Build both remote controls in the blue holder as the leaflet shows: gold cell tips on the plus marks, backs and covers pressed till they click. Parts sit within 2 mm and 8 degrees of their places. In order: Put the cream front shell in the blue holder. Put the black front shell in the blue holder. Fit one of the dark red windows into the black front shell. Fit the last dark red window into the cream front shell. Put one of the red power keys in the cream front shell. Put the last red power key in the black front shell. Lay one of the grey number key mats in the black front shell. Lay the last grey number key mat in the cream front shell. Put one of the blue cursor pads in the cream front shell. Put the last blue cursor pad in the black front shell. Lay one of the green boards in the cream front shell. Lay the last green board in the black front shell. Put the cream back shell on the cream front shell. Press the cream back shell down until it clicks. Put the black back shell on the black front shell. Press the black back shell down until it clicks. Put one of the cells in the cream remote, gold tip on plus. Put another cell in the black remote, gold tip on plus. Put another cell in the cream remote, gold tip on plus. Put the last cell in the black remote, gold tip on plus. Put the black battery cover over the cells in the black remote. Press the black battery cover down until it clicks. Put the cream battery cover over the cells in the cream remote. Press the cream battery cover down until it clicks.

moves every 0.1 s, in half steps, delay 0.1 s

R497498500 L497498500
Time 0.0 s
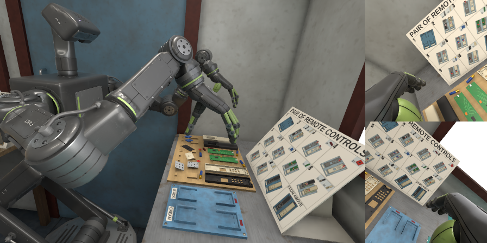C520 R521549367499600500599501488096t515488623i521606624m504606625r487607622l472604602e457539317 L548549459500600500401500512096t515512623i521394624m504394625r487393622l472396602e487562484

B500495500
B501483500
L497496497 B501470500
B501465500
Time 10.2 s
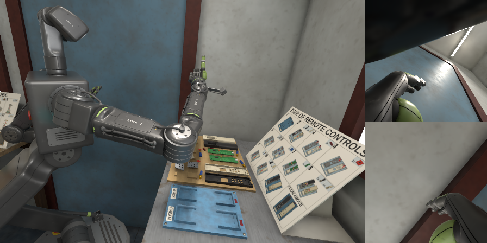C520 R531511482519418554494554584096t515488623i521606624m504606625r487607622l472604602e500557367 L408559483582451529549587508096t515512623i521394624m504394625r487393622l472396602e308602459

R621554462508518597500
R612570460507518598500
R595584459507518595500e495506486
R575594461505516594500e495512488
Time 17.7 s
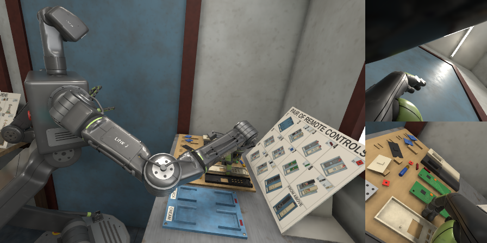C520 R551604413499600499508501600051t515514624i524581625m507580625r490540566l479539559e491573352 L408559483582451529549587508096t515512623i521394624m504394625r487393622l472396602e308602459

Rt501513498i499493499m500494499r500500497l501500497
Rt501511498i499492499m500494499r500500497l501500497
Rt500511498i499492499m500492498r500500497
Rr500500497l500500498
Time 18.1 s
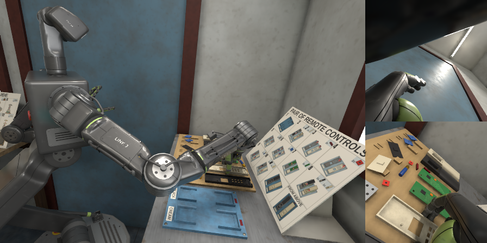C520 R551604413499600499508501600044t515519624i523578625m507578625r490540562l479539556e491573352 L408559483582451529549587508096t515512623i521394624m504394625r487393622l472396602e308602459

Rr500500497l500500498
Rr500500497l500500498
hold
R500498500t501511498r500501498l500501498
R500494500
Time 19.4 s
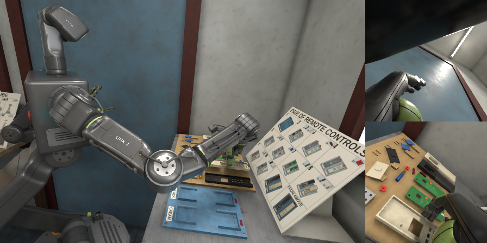C520 R551598413499600498508502600043t515518624i524577625m506577625r490542556l478542551e492570352 L408559483582451529549587508096t515512623i521394624m504394625r487393622l472396602e308602459

R480462459
R466462428
R458472407
R455482398e443450399
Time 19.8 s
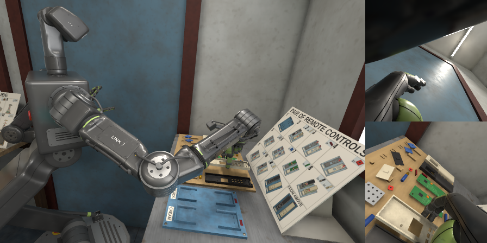C520 R545592402500600498509502600043t515518624i524577625m506577625r490543556l478542550e486566339 L408559483582451529549587508096t515512623i521394624m504394625r487393622l472396602e308602459

R454488399e432422395
R459494411500498500500e432378408
R464496425e439344437
R466500428
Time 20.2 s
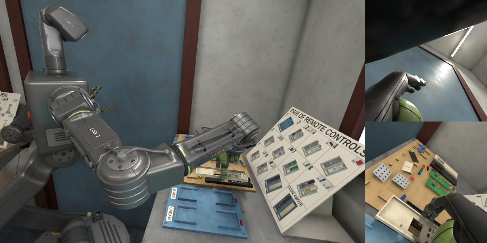C520 R536590381500600498508502600043t515518624i524577625m506577625r490543556l478542550e472541320 L408559483582451529549587508096t515512623i521394624m504394625r487393622l472396602e307602459

R464506414
R460514400
R459524405
R465532421e461486483
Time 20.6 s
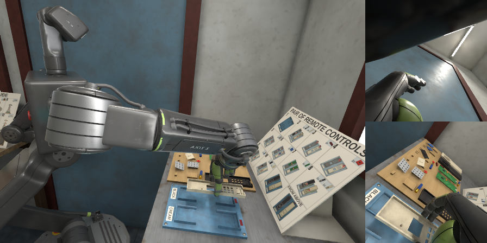C520 R528592361500600499508501600043t515518624i524577625m506577625r490543556l478542550e460522316 L408559483582451529549587508096t515512623i521394624m504394625r487393622l472396602e308602459

R477536453e480512486
R491536481
R497524497
hold
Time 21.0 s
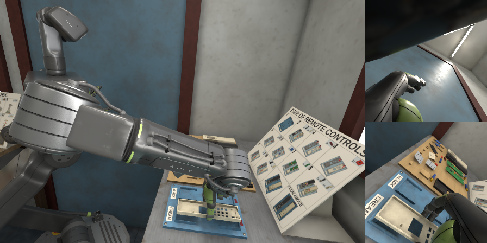C520 R524600352500600499508501600043t515518624i524577625m506577625r490543556l478542550e458524314 L408559483582451529549587508096t515512623i521394624m504394625r487393622l472396602e308602459

hold
hold
R501502504
R501508504502500499500
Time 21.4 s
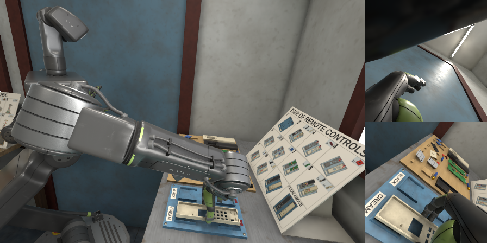C520 R523600352500600499508501600043t515518624i524577625m506577625r490543556l478542550e458524314 L407559483582451529549587508096t515512623i521394624m504394625r487393622l472396602e308602459

hold
R501502504
hold
R500500503
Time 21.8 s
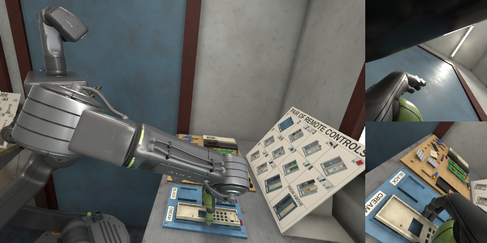C520 R524602353500600500508500600043t515518624i524577625m506577625r490543556l478542550e458525314 L408559483582451529549587508096t515512623i521394624m504394625r487393622l472396602e308602459

hold
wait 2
R500498503499500498500
R500500503
hold
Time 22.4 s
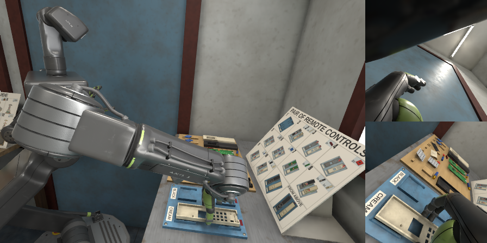C520 R523602353501600499508501600043t515518624i524577625m506577625r490543556l478542550e458525314 L408559483582451529549587508096t515512623i521394624m504394625r487393622l472396602e308602459

R501502502
R501504502
R500504503
R500504503
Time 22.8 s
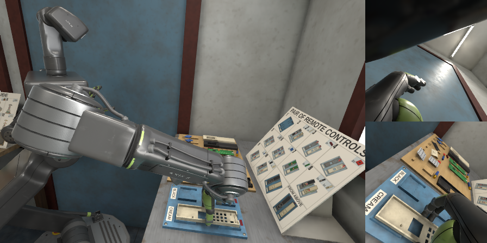C520 R523603352501600499508501600043t515518624i524577625m506577625r490543556l478542550e458525314 L408559483582451529549587508096t515512623i521394624m504394625r487393622l472396602e308602459

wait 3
Rt500506499i500497500m500497499
Rt499500500i500499500m500499500
Rt500498500i500502500m500502500
Rt500496500i500504500m500504500
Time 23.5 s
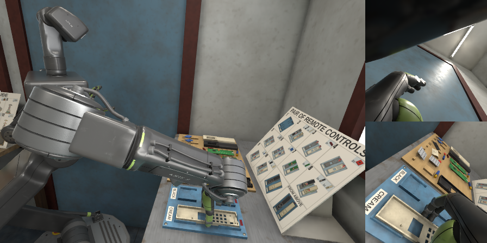C520 R523603352501600499508501600046t515516624i524578625m506578625r490543556l478542550e458525314 L408559483582451529549587508096t515512623i521394624m504394625r487393622l472396602e308602459

Rt500494500i500506500m500506500r500499502l500499501
Ri500504500m500504500r500496504l501498505
Rt500497500r500499505l500498504
Rr500499503l501498506
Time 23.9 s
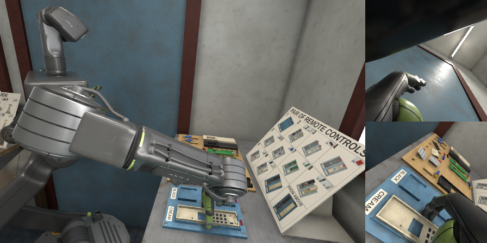C520 R523603352501600499508501600057t515511624i524583625m506583625r490541559l478540554e458525314 L408559483582451529549587508096t515512623i521394624m504394625r487393622l472396602e308602459

R501496502r500501504
R501494502r500500504l501500504
R500486503l500500502
R500476503r500500502
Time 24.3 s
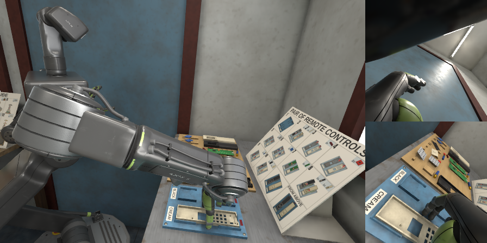C520 R523602352501600499508501600057t515511624i524583625m506583625r490541564l479539559e458525314 L408559483582451529549587508096t515512623i521394624m504394625r487393622l472396602e308602459

R500474503
R500480503r500499501
R500488503r500499501
hold
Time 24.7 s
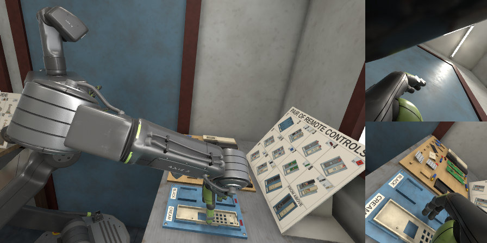C520 R523598352501600499508501600057t515511624i524583625m506583625r490540565l478539559e457523313 L408559483582451529549587508096t515512623i521394624m504394625r487393622l472396602e308602459

hold
hold
R506474510t500499500
R514450525
R530448556
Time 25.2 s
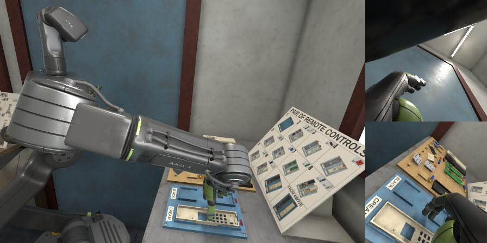C520 R525593355501600499508501600057t515510624i524583625m506583625r490540566l478539559e457523314 L408559483582451529549587508096t515512623i521394624m504394625r487393622l472396602e308602459

R546460585498500501500
R555476598
R556488597500500503500
R555498593501502502500
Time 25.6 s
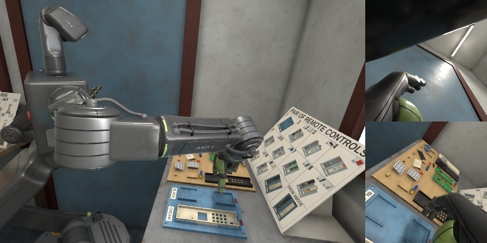C520 R535587374499600498507502600058t515510624i524583625m506583625r490540566l478539559e471539319 L408559483582451529549587508096t515512623i521394624m504394625r487393622l472396602e308602459

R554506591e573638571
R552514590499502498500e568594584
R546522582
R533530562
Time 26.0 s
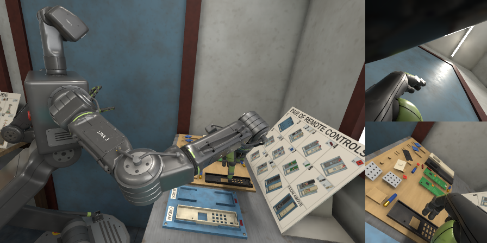C520 R546591392499600498509502600058t515510624i524583625m506583625r490540566l478539559e485561335 L408559483582451529549587508096t515512623i521394624m504394625r487393622l472396602e307602459

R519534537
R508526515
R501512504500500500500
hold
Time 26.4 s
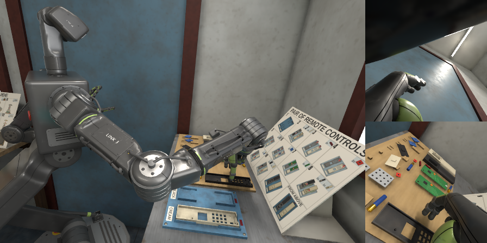C520 R549597396499600498509502600058t515510624i524583625m506583625r490540566l478539559e487564339 L408559483582451529549587508096t515512623i521394624m504394625r487393622l472396602e307602459

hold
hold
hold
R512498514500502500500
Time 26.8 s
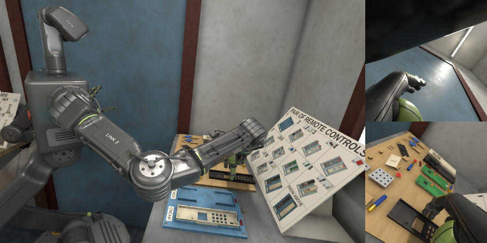C520 R549596396499600498509502600058t515510624i524583625m506583625r490540566l478539559e487564339 L408559483582451529549587508096t515512623i521394624m504394625r487393622l472396602e307602459

R520498525500504500500
R519498528
R517498522499502498500
R509498513
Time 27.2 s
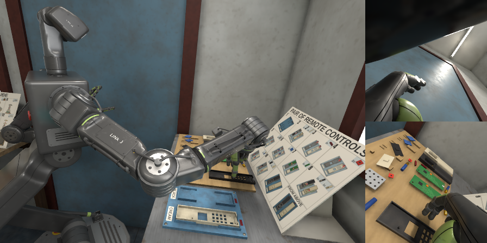C520 R553596401499600498511502599058t515510624i524583625m506583625r490540566l478539559e490565345 L408559483582451529549587508096t515512623i521394624m504394625r487393622l472396602e307602459

R502498506
hold
hold
R501510502
R500520500500502500500
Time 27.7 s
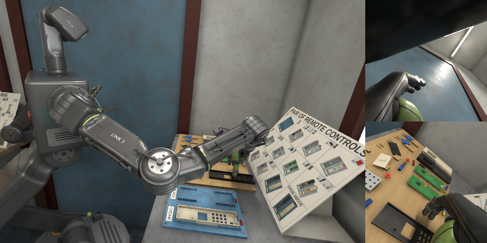C520 R553596402499600498511502599058t515510624i524583625m506583625r490540566l478539559e490566345 L408559483582451529549587508096t515512623i521394624m504394625r487393622l472396602e307602459

R500524500
R500522500
R500520503
R500520503
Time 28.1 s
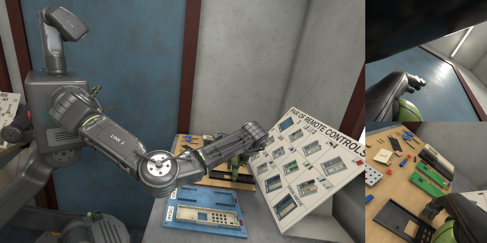C520 R553602401499600498512502599058t515510624i524583625m506583625r490540566l478539559e490568345 L408559483582451529549587508096t515512623i521394624m504394625r487393622l472396602e307602459

R500514503
R500506503
hold
hold
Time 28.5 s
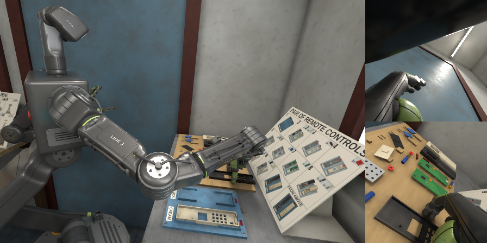C520 R553604402499600498512502599057t515510624i524583625m506583625r490540566l478539559e489568345 L408559483582451529549587508096t515512623i521394624m504394625r487393622l472396602e307602459

Rt500512500i500488500m500489500
Rt500505500i500498500m500498500
R500502500t501509500i499496500m500496500r500500498l501500498
R500502500t501512498i499495499m500496499r500500497
Rm500494499l501501497
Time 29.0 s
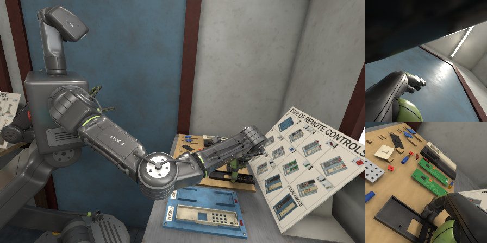C520 R553604401499600499512502599046t515517624i524578625m506578625r490540565l479539558e489568345 L408559483582451529549587508096t515512623i521394624m504394625r487393622l472396602e307602459

Rt500511498i499492499m500492498r500500497
Rr500500497l501500498
Rm500493499r500500497l500500498
R500500500r500500497l500500498
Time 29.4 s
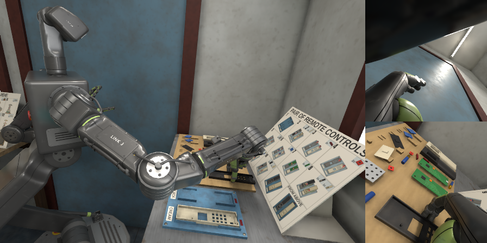C520 R553604402499600499512501599044t515518624i523577625m506577625r490540561l479540555e489568345 L408559483582451529549587508096t515512623i521394624m504394625r487393622l472396602e308602459

R500496500l500500498
R501488502r500501497l500501498
R500480503
R500474503
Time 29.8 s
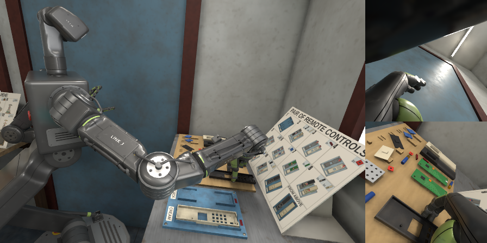C520 R553602401499600498512502599043t515518624i523576625m506577625r491541557l479540552e490568345 L408559483582451529549587508096t515512623i521394624m504394625r487393622l472396602e308602459

R500470503i500494500r499501499l500501499
R500476503
R498488501
Rr500502499
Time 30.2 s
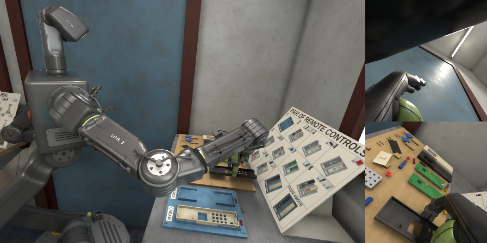C520 R553598401499600498512502599043t515518624i524576626m506577625r490542557l478541551e490566345 L408559483582451529549587508096t515512623i521394624m504394625r487393622l472396602e308602459

hold
hold
R488476489
R472456474
R448458447501498502500
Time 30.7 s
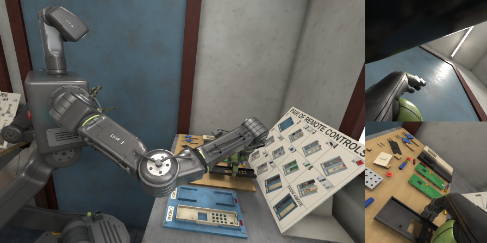C520 R551595399499600498512502599043t515518624i524576626m506577625r490543556l478542551e488564341 L408559483582451529549587508096t515512623i521394624m504394625r487393622l472396602e308602459

R429474429503498503500
R428488425503498503500e426416398
R433500436501496502500e430370415
R438510445500496503500e434354443
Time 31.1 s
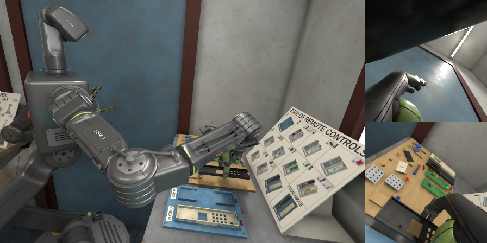C520 R537590385498600500510501599043t515518624i524576626m506577625r490543556l478541551e474546321 L408559483582451529549587508096t515512623i521394624m504394625r487393622l472396602e308602459

R444528445e444380470
R456538450503500503500e456424483
R475542471
R492536491
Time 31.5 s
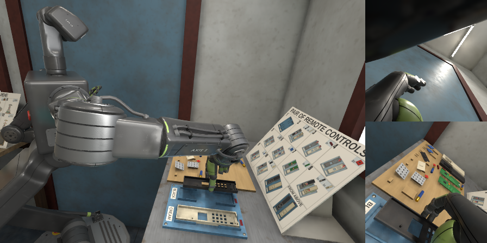C520 R526597374497600500509500600043t515518624i524576626m506577625r490543556l478541551e465528317 L407559483582451529549587508096t515512623i521394624m504394625r487393622l472396602e308602459

hold
R500504503
hold
hold
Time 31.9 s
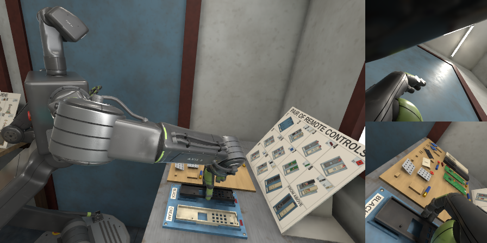C520 R526600373496600501509500600043t515518624i524576626m506577625r490543556l478541551e466529317 L408559483582451529549587508096t515512623i521394624m504394625r487393622l472396602e308602459

R501502502
R501508502497502500500
hold
R498502501500500500500
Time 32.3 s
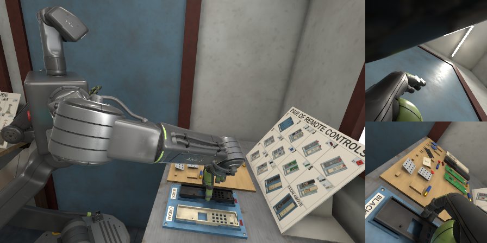C520 R526602373497600500510501600043t515518624i524576626m506577625r490543556l478541551e466529317 L408559483582451529549587508096t515512623i521394624m504394625r487393622l472396602e308602459

hold
hold
hold
R503498503
hold
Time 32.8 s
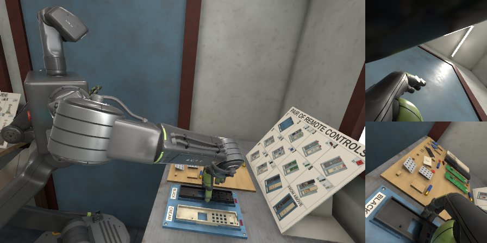C520 R525602373497600500510500600043t515518624i524576626m506577625r490543556l478541551e466529317 L408559483582451529549587508096t515512623i521394624m504394625r487393622l472396602e308602459

R501500504
hold
R500502503
R500504503
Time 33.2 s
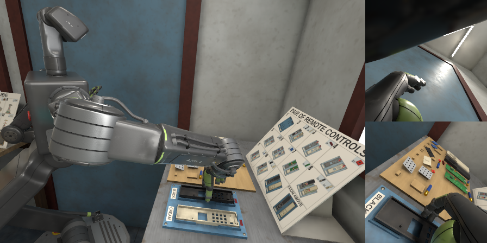C520 R526602373497600500510500600043t515518624i524576626m506577625r490543556l478541551e466530317 L408559483582451529549587508096t515512623i521394624m504394625r487393622l472396602e308602459

R500506503
R501506502
hold
hold
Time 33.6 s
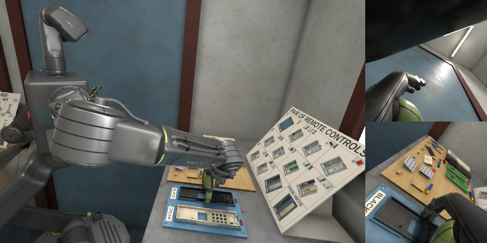C520 R526603373497600500510500600044t515518624i524576626m506577625r490543556l478541551e466530317 L408559483582451529549587508096t515512623i521394624m504394625r487393622l472396602e308602459

hold
Rt501506499i500497499m500497499
Rt501500500i500500501m500499500
Rt500498500i500502500m500502500
Rt500496500i500504500m500504500
Rt500494500i500506499m500506500r500499502l500499502
Rr500497503l500499504
